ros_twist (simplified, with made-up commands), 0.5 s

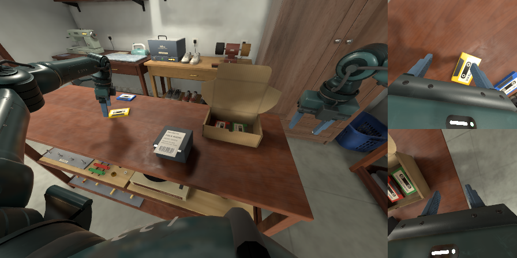R 530 -231 135, 17 -2 -98, -14 -99 0, 60. L 501 587 74, -14 20 -97, 80 60 1, 92. Base. Head 17 41. Camera 110 24 415, 72 22 -66, 29 -96 0

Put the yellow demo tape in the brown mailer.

right_twist: {linear: {x: 0.000, y: 0.000, z: 0.000}, angular: {x: 0.00, y: 0.00, z: 0.00}}
right_gripper: {position: 0.060}
left_twist: {linear: {x: 0.000, y: 0.000, z: 0.000}, angular: {x: 0.00, y: 0.00, z: 0.00}}
left_gripper: {position: 0.092}
cmd_vel: {linear: {x: -0.019, y: 0.118}, angular: {z: -0.210}}
head: {pan: 0.00, tilt: 0.00}
